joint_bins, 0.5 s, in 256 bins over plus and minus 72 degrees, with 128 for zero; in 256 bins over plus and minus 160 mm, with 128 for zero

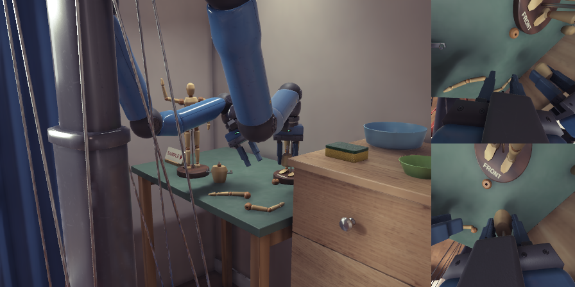R joints -14 24 80 1 -104 -18, 563 -95 112, 0 2 -100, 53 -85 -2, 38. L joints -11 15 87 31 -93 35, 519 11 105, 1 -53 -85, 34 -80 50, 34. Torso joints 705. Base. Camera -583 -714 474, 76 61 -23, 63 -78 -2

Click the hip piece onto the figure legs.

126 135 126 128 123 180 0 128 128 128 128 128 128 93 128 128 128 128
